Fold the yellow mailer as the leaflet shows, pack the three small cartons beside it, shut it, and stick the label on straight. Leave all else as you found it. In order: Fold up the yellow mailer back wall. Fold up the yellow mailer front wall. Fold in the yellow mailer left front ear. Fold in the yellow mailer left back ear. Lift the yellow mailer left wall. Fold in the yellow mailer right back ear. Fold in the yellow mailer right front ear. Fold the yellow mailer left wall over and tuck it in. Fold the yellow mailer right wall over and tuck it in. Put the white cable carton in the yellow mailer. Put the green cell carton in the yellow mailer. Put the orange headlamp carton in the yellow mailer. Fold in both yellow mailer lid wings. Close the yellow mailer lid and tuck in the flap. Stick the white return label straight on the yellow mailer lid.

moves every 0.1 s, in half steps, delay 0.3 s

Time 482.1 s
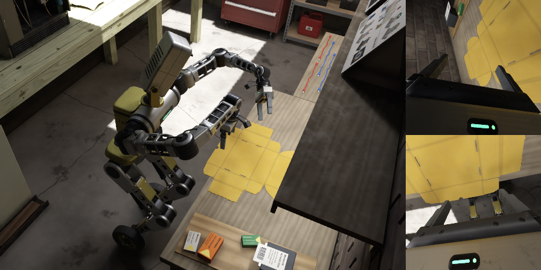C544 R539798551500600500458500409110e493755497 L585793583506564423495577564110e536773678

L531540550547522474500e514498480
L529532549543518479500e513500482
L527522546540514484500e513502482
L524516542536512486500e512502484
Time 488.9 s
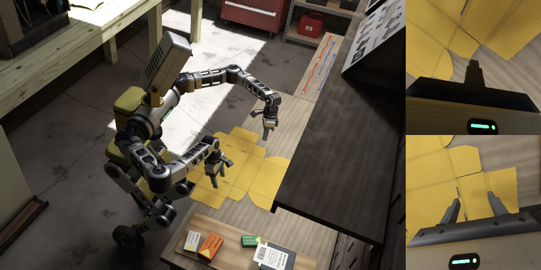C544 R531829518524596487455499411063e473768469 L590827582493597476503525597000e550780652

R484508599499498497500 L513506494479458539500
R490504561 L514504492480458537500
L512504491482458538500
R500500500 L512506491482458538500
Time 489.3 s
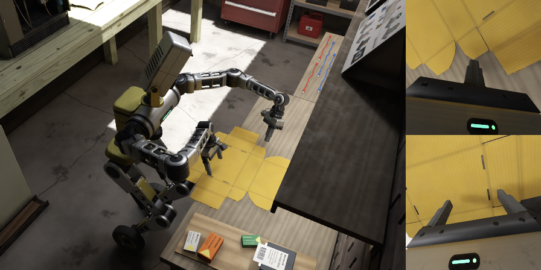C544 R527830545527595486455499411103e491766487 L593828580474585454458532585000e551786650

L513506494482458538500
L513506494482458538500
L511506493482456538500
L511506493482456538500
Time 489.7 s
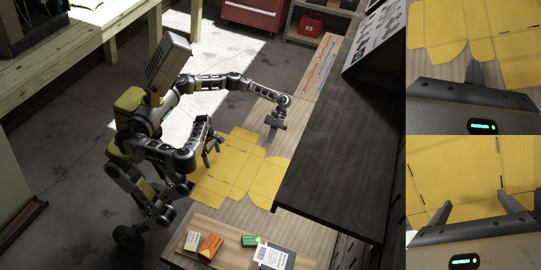C544 R526831550527595486455500411103e492766489 L596829579469571436428526564000e551791651

L513504494481460536500
L507502495488476521500
L501500498496492507500
L500500500
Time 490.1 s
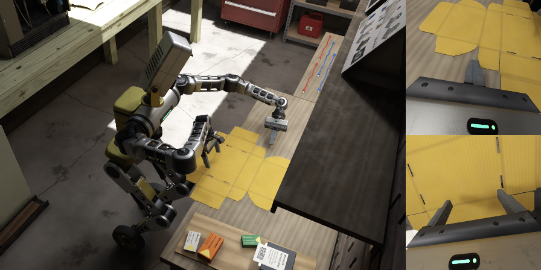C544 R526831550527595486455500410103e492766489 L599831577477550416405505530000e548798657

hold
hold
hold
hold
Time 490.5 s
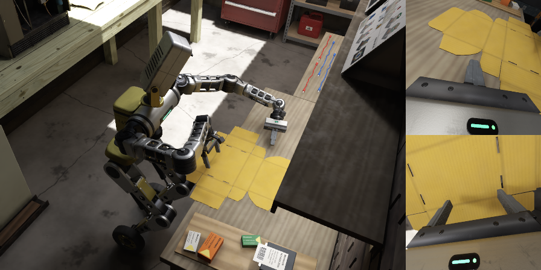C544 R526831550527595486455500410103e492766489 L599831577480545413403500522000e547799658

R510518518 L502508504
R520534533 L504516509
R515532525 L507518511
R505520507 L506514510
R500516500 L501510505
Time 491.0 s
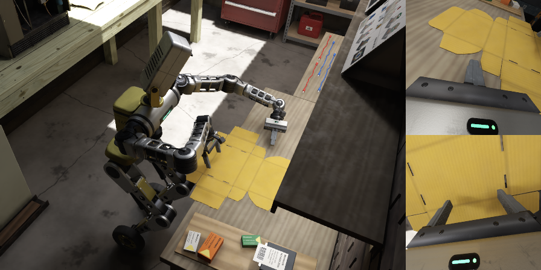C544 R528834553527595486455500411103e495768492 L600833578480545413403500523000e547800658

R500514500 L498504496500502500500
R500512500500500500500 L486502469500514500500
L473502440500526500500
L466502427500526500500
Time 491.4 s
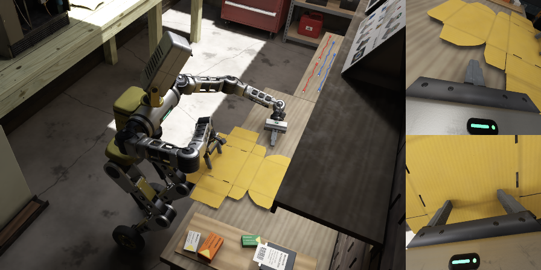C544 R529838554528595486455500410103e496770494 L600835579479545413403500523000e547800657

L465500429500520500500
L464500430500514500500
R501498498499500497500 L467500434500508500500
R504480498494500487500 L480500458500504500500
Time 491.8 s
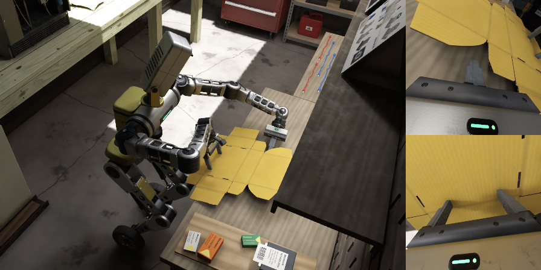C544 R529838554528595486455500410103e496771494 L593835564464545418408500540000e551801644

R507462495486500473500
R518464492482500464500
R530480485480500458500
R533488483479500457500
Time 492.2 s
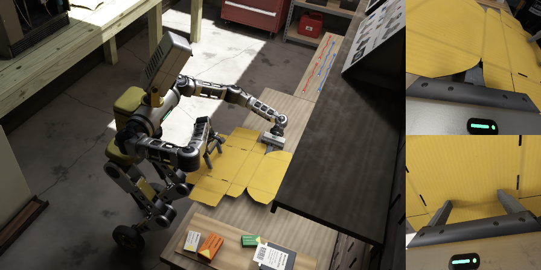C544 R530834554537591481455500411103e496767495 L589835555460545420410500544000e551802639

R533492483479500457500
R539498481479500457500
R539506481479500460500
R525516489487500474500
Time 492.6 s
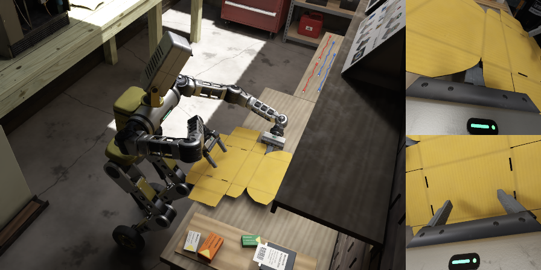C544 R536831551561573470455500411103e498763500 L589835555461545420410500544000e551802639

R506524497
R499526497
R498528499 L498496499
R497526501 L492480502493506505500e500490504
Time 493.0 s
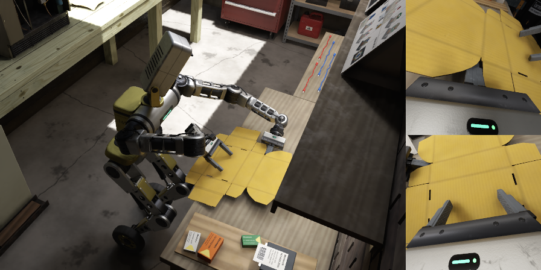C544 R542834548576552462455500411103e502765508 L589835555461545420410500544000e551802639

L483460509484510507500e501494510
L479454513483512509500
L473458514482512510500
L467466517482508510500
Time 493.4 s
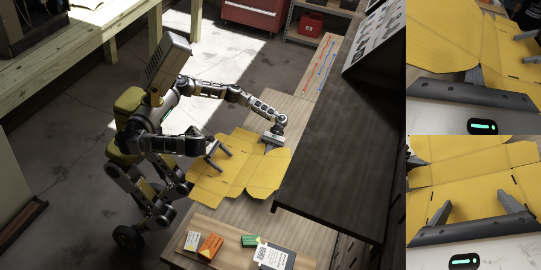C544 R542835548577550461455500411103e502767509 L587831556457540419412500547000e551801640

R498520499 L460474521485506510500
L457484521485504510500
L456494520485502510500
L453500521494500506500
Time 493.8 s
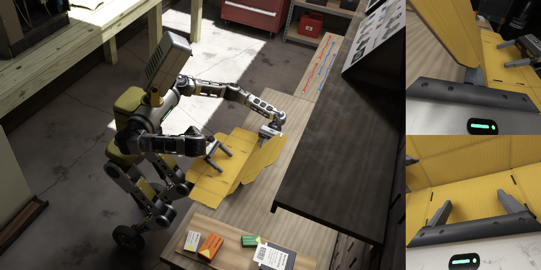C544 R542835548577550461455500411103e502767509 L580824560449526418415500553000e549803647

L452508523505500499500
L455514522514502492500
L457520521519502491500
L464524518514502492500
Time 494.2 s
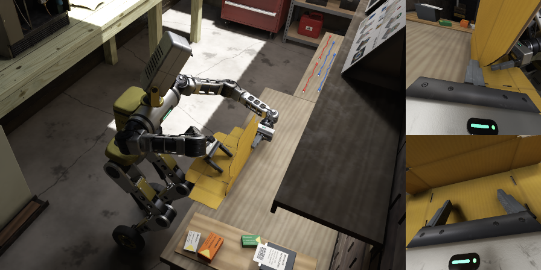C544 R543835548577550461455500411103e502767509 L570822565449521417415500552000e545805659

L472526516
L482522510
L495512504
L518498492499502506500e511498481
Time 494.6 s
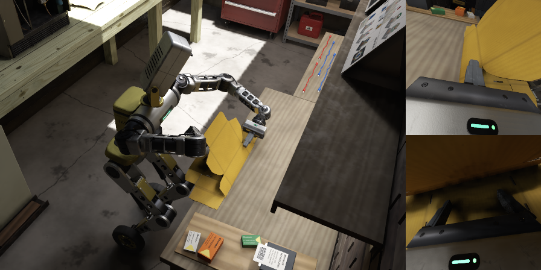C544 R542835548577550461455500411103e502767509 L563825568450530419415501553000e543803665

L539486481493502508500
L554488476488500509500
L558492472488500509500
L558502472499500502500
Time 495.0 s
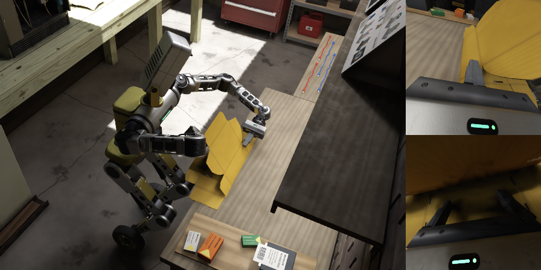C544 R542835548577550461455500411103e502767509 L566824567449526418415500553000e544803663

L559508470511500493500
L558520472518496490500
L551526472518492490500
L532520481512494491500
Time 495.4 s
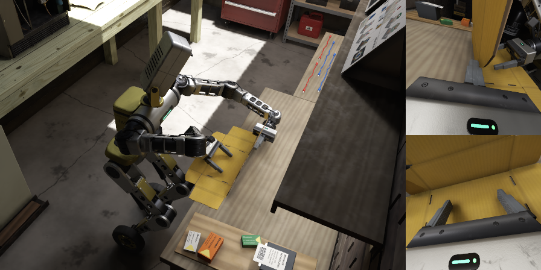C544 R542835548577550461455500411103e502767509 L578824561448524418416500554000e549804648

hold
hold
L502502501502498501500
hold
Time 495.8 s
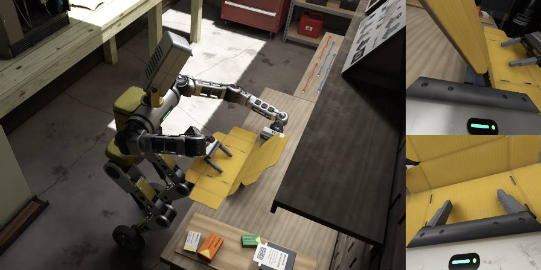C544 R542835548577550461455500411103e502767509 L585827557452534419414500551000e551802640

hold
hold
hold
L503504499
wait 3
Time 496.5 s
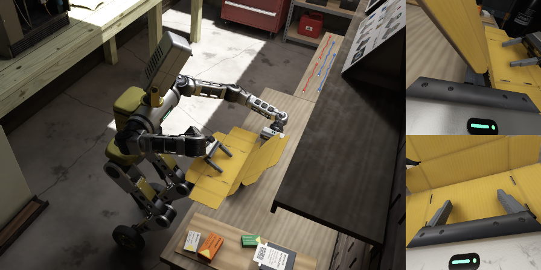C544 R542835548577551461455500411103e502767509 L585827557453534419413500550000e551802641

L525502552500498500500
L545502601500494500500
L536496609503480499500
L515490592505468499500e464484625
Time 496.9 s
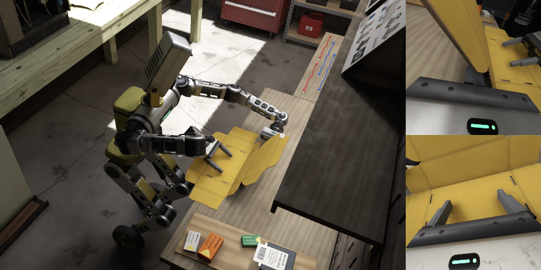C544 R542835548577551461455500411103e502767509 L587827561453534418413500550000e551802642

R497512498 L492484585503466499500
R497498498 L454486575497478501500
R496490495505500515500 L420488565492488502500
R497490494516500532500 L403488559489490503500
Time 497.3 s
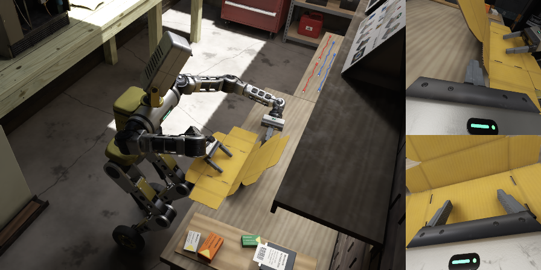C544 R542835548577551462455500411103e502767509 L591825583471536411405500531000e543799666

R494498494526500550500 L399490554486492504500
R495502493529500557500 L399500550485494503500
R497502494529500557500 L399512545482492503500
R494504494528500556500 L397520542481492505500
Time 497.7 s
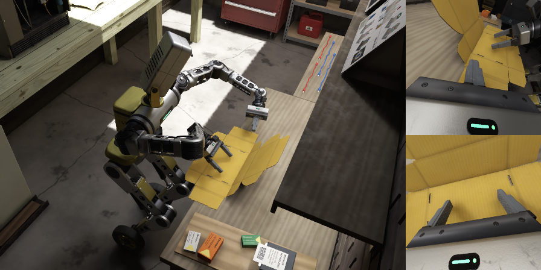C544 R541834546563571468455500411103e498764500 L571823597479529407402500522000e525793689

R493504491528500556500 L398528540479492504500
R493506491528500556500 L403536538477492503500
R494508494524500546500 L418550529476492502500
R497514498514498524500 L445576507470496503500
